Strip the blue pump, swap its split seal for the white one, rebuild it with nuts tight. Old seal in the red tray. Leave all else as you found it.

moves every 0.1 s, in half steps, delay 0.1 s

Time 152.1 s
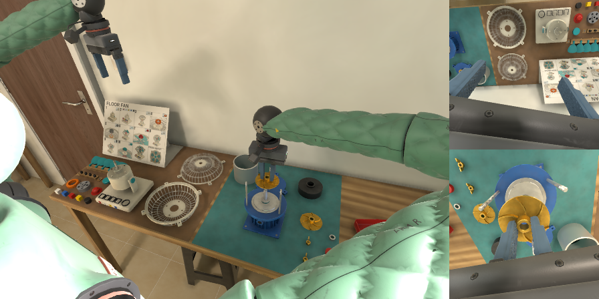C536 R523647401500600500407500537021e595559302 L410563435500600500422500562110e291548430

R499508496
hold
R500496498
hold
hold
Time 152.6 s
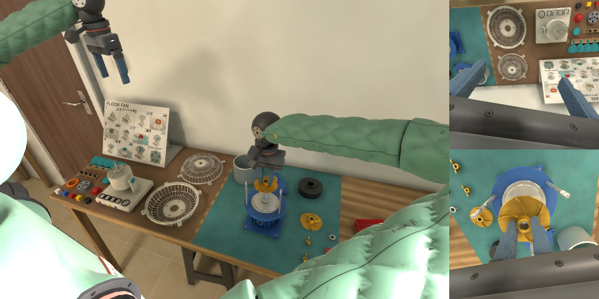C536 R522649401500600500407500537021e595560303 L410563435500600500422500562110e291548430

R502502498
R501508496
R499508496
R500508498
R500508498
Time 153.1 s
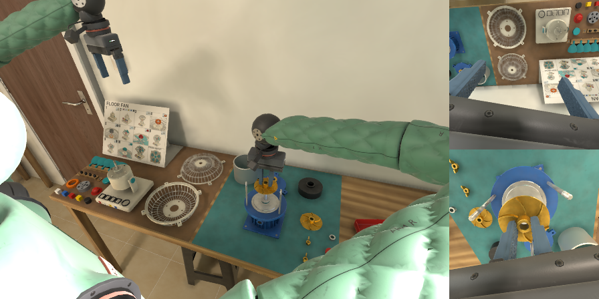C536 R522651401500600500407500537021e595561303 L410563435500600500422500562110e291548430

R499508496
R501508496
R501508496
R502508498
R500508498
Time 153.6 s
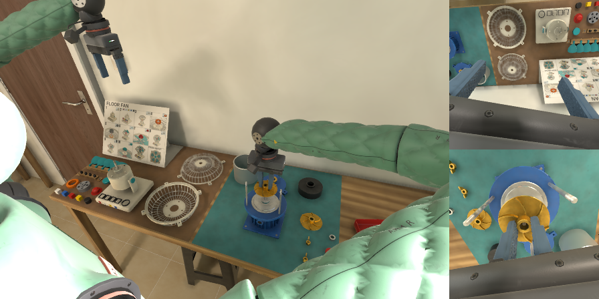C536 R522654401500600500407500537021e595563304 L410563435500600500422500562110e291548430

R500506498
hold
hold
hold
R501506496
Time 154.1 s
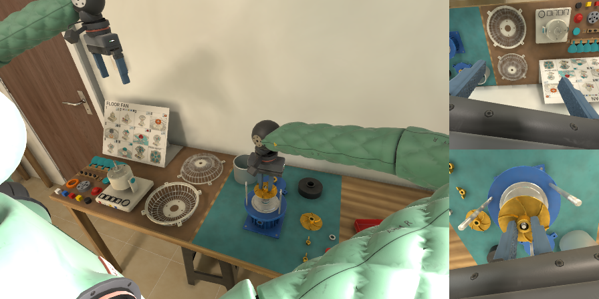C536 R522656401500600500407500537021e595564304 L410563435500600500422500562110e291548430

R501516496e496508513
R500526498
R500532498
R502532498
R502526498
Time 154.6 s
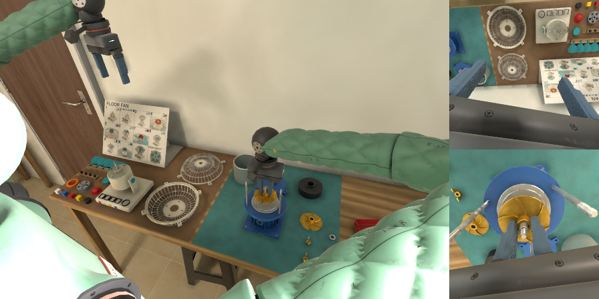C536 R522663401500600500407500537021e595567306 L410563435500600500422500562110e291548430

R499516496
R499508496
R500502498
hold
hold
R502498498500500500511
